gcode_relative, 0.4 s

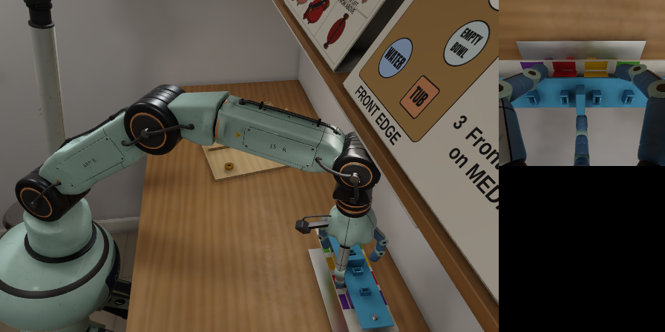R 575 -259 129, 8 0 -100, 51 86 4, 94, tips 0 -55 146, 48 27 146, -48 28 146. Base. Camera 319 -726 756, 10 78 -62, 99 -13 0

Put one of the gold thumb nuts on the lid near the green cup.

G91 G1 X-2.0 Y-2.0 Z14.7 A0.1 B-8.6 C0.0 S94.6
